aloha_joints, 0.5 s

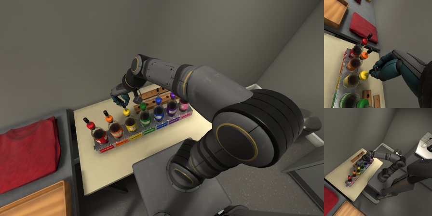R joints -29 -16 -19 128 31 44 -64, 373 129 275, 0 1 -100, 57 82 0, 5, tips 12 30 104, 18 50 106, 4 45 105. Torso joints 533. Base. Camera 4 128 733, 51 -24 -83, -43 -90 0
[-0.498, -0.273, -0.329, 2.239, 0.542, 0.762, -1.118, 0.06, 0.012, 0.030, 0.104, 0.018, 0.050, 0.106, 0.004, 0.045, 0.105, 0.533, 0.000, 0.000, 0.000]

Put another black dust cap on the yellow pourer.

[-0.505, -0.259, -0.340, 2.261, 0.566, 0.734, -1.153, 0.08, 0.012, 0.029, 0.105, 0.018, 0.051, 0.106, 0.003, 0.046, 0.105, 0.533, 0.000, 0.000, 0.000]
